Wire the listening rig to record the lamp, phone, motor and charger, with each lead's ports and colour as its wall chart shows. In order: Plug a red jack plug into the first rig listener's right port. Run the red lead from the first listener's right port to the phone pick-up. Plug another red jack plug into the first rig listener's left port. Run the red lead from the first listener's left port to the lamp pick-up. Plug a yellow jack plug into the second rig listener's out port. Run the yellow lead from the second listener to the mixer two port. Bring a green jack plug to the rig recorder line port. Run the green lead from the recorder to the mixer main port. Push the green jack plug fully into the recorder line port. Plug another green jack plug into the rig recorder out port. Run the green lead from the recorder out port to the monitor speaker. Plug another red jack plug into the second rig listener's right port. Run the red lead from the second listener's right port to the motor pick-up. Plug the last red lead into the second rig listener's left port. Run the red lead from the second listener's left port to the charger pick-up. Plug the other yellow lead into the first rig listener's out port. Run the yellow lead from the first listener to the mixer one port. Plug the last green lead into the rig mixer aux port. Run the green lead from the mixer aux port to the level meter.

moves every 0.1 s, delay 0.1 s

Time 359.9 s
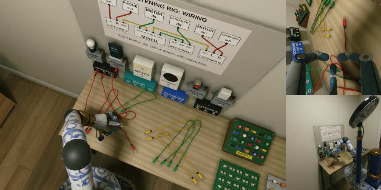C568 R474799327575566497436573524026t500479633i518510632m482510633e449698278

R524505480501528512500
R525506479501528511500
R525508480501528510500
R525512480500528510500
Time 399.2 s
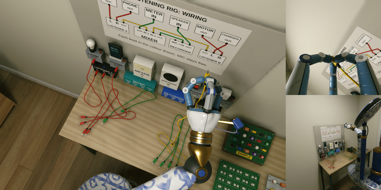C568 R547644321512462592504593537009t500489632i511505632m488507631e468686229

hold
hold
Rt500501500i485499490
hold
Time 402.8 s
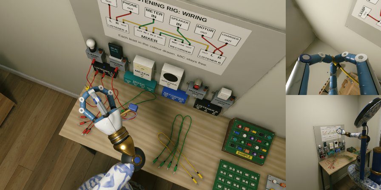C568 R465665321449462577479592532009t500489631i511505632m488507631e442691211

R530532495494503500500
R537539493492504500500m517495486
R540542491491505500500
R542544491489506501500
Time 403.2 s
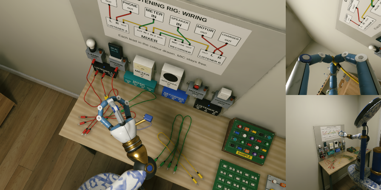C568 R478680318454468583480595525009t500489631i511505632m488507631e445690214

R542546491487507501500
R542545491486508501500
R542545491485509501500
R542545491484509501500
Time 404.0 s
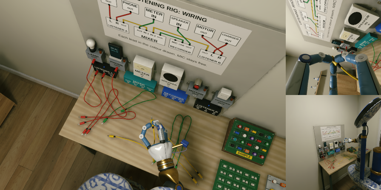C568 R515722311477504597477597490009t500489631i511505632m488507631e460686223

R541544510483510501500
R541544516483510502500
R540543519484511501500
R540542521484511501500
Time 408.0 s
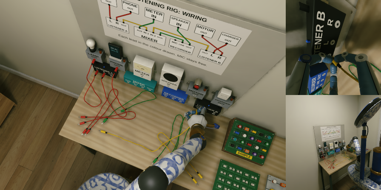C568 R575795346521563575452573452008t500490630i511505632m488507631e511707258

R500498500504500499500t500503498m511494492
R500497500509501497500t500502499
R501498499511502496500m512494492
R501499499510502496500i488497492m512495492
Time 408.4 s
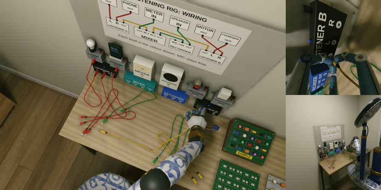C568 R576794345524554581454580461007t500491629i511504631m488506631e513707255

R501499501506502497500
R502499502i488497491
R502499503501500500500t500501500
R502499503
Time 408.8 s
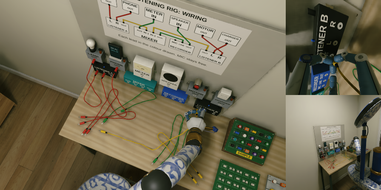C568 R576794346527548583456583466007t500492629i511504631m488507631e514707255

R501501503i487498492
R501503503m512496492
R501502504
R501500504m513496492
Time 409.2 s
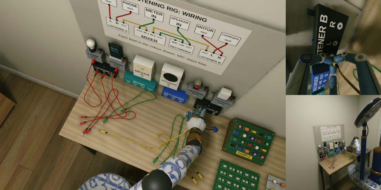C568 R576794346527548584456583466007t500491629i511504631m488507631e514708255

hold
Rt500501500i487498492
hold
hold
R500501503504501496500i493499496m507498496
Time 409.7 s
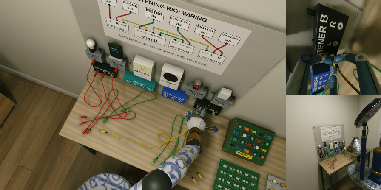C568 R576794346527548584456583466007t500491630i511504631m488507631e514708255

R499502502509502491500t500500499i499500500m501500500
R499502501511502489500t500499500i501500500m499500500
R499501501511503489500t500498500i501501500m498501500
R500502500510503487500t500497501i502501500m498501500
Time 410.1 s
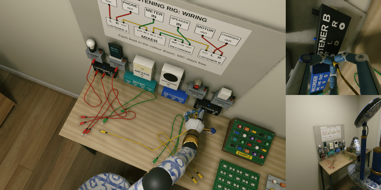C568 R576794346534534588466592478009t500491629i512504631m487507631e515710259

R499501500509502485500t500497500i502501500m498501500
R499502498508499484500t500495501i502502500m499501501
R498503498507496485500t500495502i501503501
R498503499505496489500t500496502m500500501
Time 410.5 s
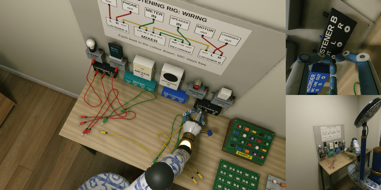C568 R576794346540516590485598489014t500487630i514506631m485508631e517714262

R499502499503498493500i501502501m500500501
R499501499t500499501
Rt500499501
hold
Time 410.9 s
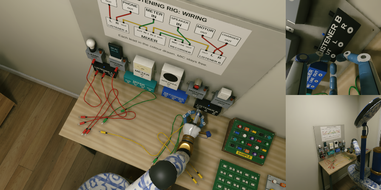C568 R575794346538507592497600493018t500483632i515508632m485509632e520718264

hold
hold
R499500498
R499500497t500503500i498499500m502499500
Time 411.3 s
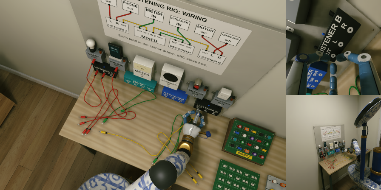C568 R575795345538507592497600493018t500483633i515508632m485509632e520718264

R499499498t500505500i496498500m504498500
Rt500505500i496498500m504498500
Rt500505500i496498500m504498500
R500500500t500501499i498499499m502499499
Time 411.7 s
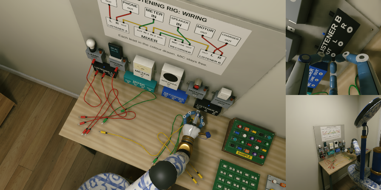C568 R575794345538507592497600493010t500488633i512507632m488507633e520718264

Rt500507495i490495493m510494493
R501500501t500501499i498499499m502499499
R502500505t500506496i492495494m508495494
R503500509t500498503i501501503m498501503
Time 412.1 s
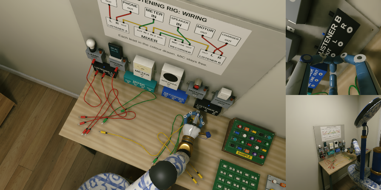C568 R575794345538507592497600493001t500491631i507504630m493504630e520718264

R504500511t500500501i499499500m501500500
R505499510t500498502i501501502m499502502
R503500506i501501501m499501501
R500500501
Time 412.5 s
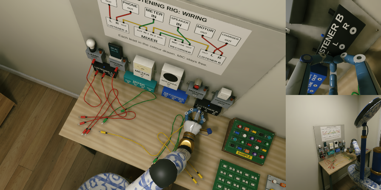C568 R577794350538507592497600493002t500491632i508504632m492504632e520719265

R498499496
R497499492
R498500494
hold
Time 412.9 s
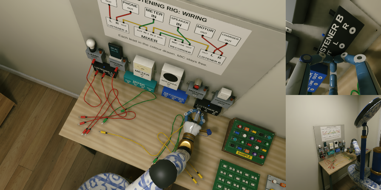C568 R576794348538507592497600493004t500490632i508505632m492505632e520719265

hold
hold
Rt500497500i503502500m497502500
Rt500492500i508504500m492504500
Rt500492500
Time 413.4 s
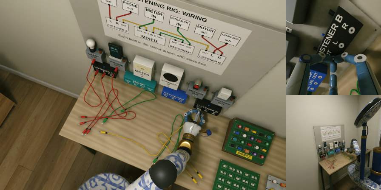C568 R576794348538507592497600493007t500488633i510506632m490506632e520719265

hold
hold
hold
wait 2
R498500494t500498500i502502500m498502500
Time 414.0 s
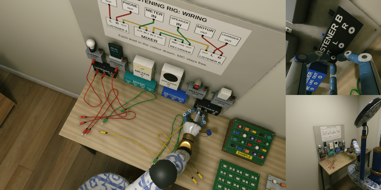C568 R576794348538507592497600493021t500481633i516509632m484509632e520719265

R495499488
R493495484t500498500
R492492482
R491491479500499500500
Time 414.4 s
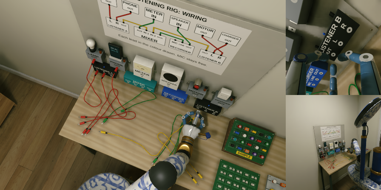C568 R574794343539507592497600493025t500480632i518511632m482510632e520717263

R491489476
R490486472
R488483470
R488481469
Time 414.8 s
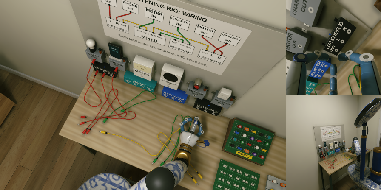C568 R570789332538507592497600493026t500479632i518511632m482511632e516710257

R487481469
R487481469
R489483471
R493489482
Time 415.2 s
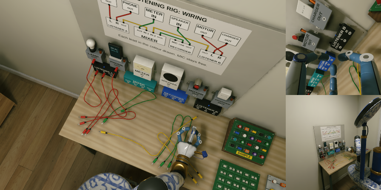C568 R564780318538508592496600493026t500479632i518511632m482511632e509701248

hold
hold
hold
R486503500498497498500
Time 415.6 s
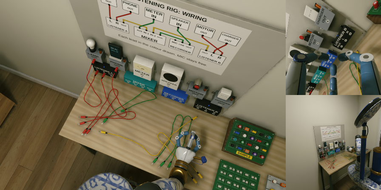C568 R562778314538507592496600494026t500479632i518511632m482511632e506699245

R470508501496493497500
R460510502493488496500
R454512502491484496500
R450513502489480495500
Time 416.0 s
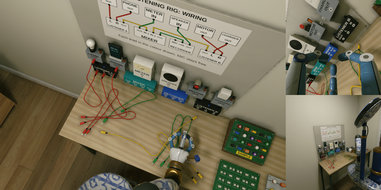C568 R551781314529512595501599487026t500479632i518511632m482511632e504698245

R450513503487478493500
R450513503486476493500
R451512502486474493500
R453512502485474493500
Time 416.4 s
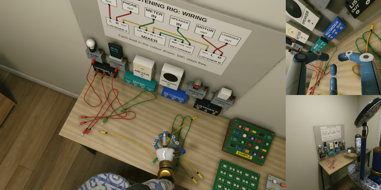C568 R528787316501528596516595473026t500479632i518511632m482511632e498695244

R454512503485474493500
R454511504485474492500
R455511504485474492500
R454511504485475493500
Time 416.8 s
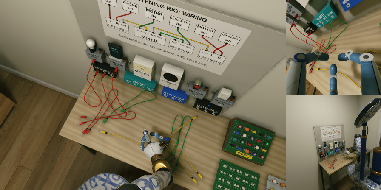C568 R507793317470549582539585464026t500479632i518511632m482511632e490692244

R453512504485475493500
R452512504486475492500
R451512505486476493500
R450513504487478493500
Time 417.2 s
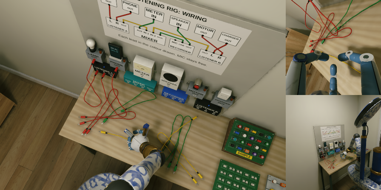C568 R485799318451568554562571466026t500479632i518511632m482511632e484691247

R450514504488480494500
R454515504490483495500
R462516503492487496500
R474517502495491498500
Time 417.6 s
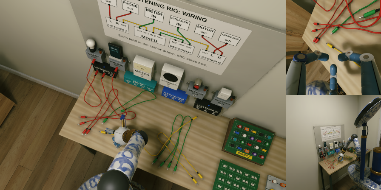C568 R464805319446581524577559475026t500479632i518511632m482511632e480692255

R485518501497494499500
R494512501499497499500
hold
R500499499500500500500
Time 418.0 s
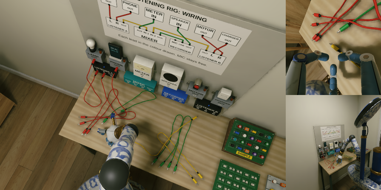C568 R456812320446583513581556480026t500479632i518511632m482511632e480695262

hold
R499500501
R493502507500499500500
R487503513500497500500
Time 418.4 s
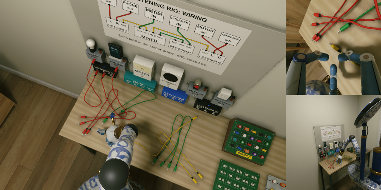C568 R456812320446583513581556480026t500479632i518511632m482511632e480695262

R487507513
R491511509500499501500
R495512506500499501500
R499510502
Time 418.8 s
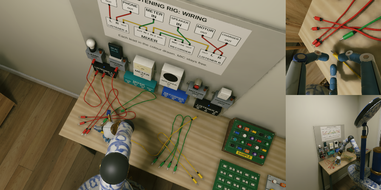C568 R451816324445583511581556482026t500479632i518511632m482511632e480699268

R500505500
hold
hold
R500506500t500506500i496497500m504497500
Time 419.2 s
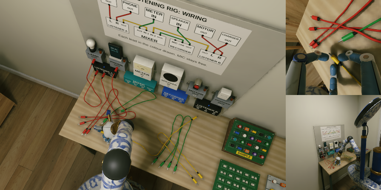C568 R450818325445583511581556483026t500479632i518511632m482511632e481700271

R499512500i491495500m509495500
R499509500i494496500m504498500
Rt500504500m505500501
Rt500500499i498502499m502502499
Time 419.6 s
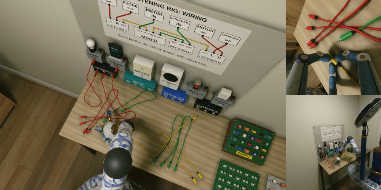C568 R451820325445583511581556483014t500484632i513505632m486505632e482701272

Rt500502498i496501498m505500498
hold
Rt500503499i496501499
Ri495501499m505501499
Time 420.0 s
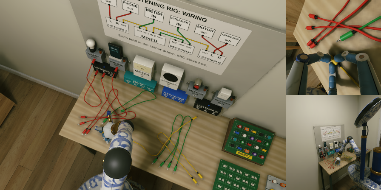C568 R451821325446583511581556483011t500485631i512504631m487504631e482701272

Ri494500498m506500498
Rt500502499m507500497
Rt500503499i493499496m508499496
R498501501i492499496m509499496
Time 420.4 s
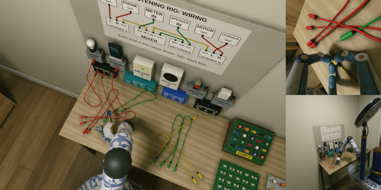C568 R451821325446583511581556483010t500486630i512504631m487504631e482701272

R498496501501501501500i491499495m510499495
R499490500t500503500i490498495m510498494
R501486499i489497493m511497493
R501485499501501502500i488497492m512496492
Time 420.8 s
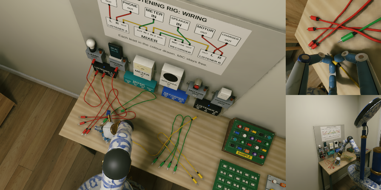C568 R450819325445583512581556483009t500489630i512504632m488505632e481700270

R502483500502502503500t500502499
R503480500502502503500i487496491m513496491
R504479500502502503500t500503499i486496490m514495490
R504477500503502504500t500503499i485496489m515495489
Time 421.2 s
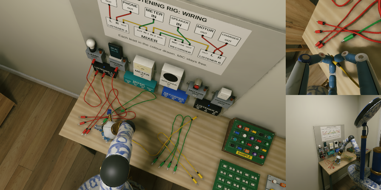C568 R451811325443581516579559482008t500489630i512504632m488504632e480697265

R505474499504503505500
R505479499503503504500
R502490500i484496488m515495488
hold
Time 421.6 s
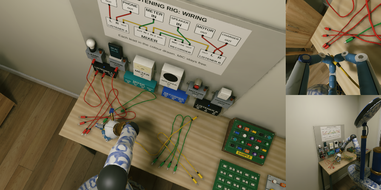C568 R453801325439576522574564482008t500490629i512504632m488504632e479693257

R500500500t500502500
hold
Rm516496488
hold
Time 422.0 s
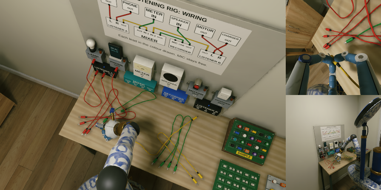C568 R453800325439576522574565482008t500490630i512504632m488504632e479693257

R500501499
hold
Rt500501500i483497487
hold
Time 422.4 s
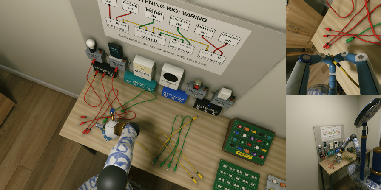C568 R453800325439576522574565482008t500490630i512504632m488505632e479693257

Rm516496487
R501497500501501500500t500501501
R504484500503503503500m517496487
R507470499506505506500
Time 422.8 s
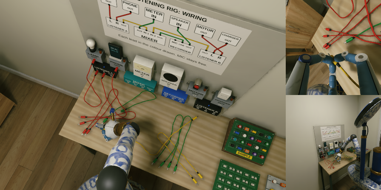C568 R453800325439576523574565482008t500490630i512504632m488505632e479693256

R510461498508507509500i483497487
R511457499509508511500
R513451499510509513500
R514445498512511515500t500500501
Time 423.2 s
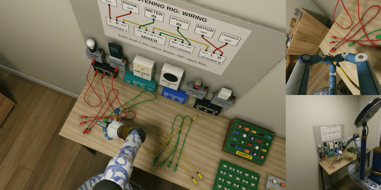C568 R457784325434565537564575483007t500490630i512504632m488505632e475689245

R515442498514513517500
R515440499515514518500
R515440499516514518500i482497486
R515439499516514519500m517496486
